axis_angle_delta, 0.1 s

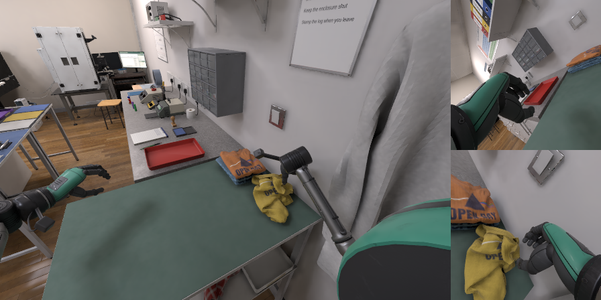R 435 -487 1044, 12 -16 -98, 61 -77 20, 40, tips 15 20 124, 21 74 125, 4 74 125, -12 75 122, -28 77 110. L 679 106 1064, 43 -56 -71, -43 56 -71, 30, tips 15 -24 124, 21 -69 125, 4 -70 125, -12 -70 121, -27 -72 109. Base. Head -28 32. Camera 83 -42 1487, 74 -40 -54, -47 -88 0

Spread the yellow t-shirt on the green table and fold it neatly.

right position: -0.1 -0.2 -2.8; rotation: 0.25 0.18 -0.95 7.4; gripper: 3.9; thumb: 0.0 0.0 0.0; index: 0.0 0.0 0.0; little: 0.0 -0.1 0.0
left position: 0.0 0.0 0.0; rotation: 0.37 0.79 0.49 0.1; gripper: 3.0; thumb: 0.0 0.0 0.0; index: 0.0 -0.1 0.0; middle: 0.0 -0.1 0.0; ring: 0.0 0.0 0.0; little: 0.0 0.0 0.0
base: 0.0 0.0 0.0
head: 0.1 0.1
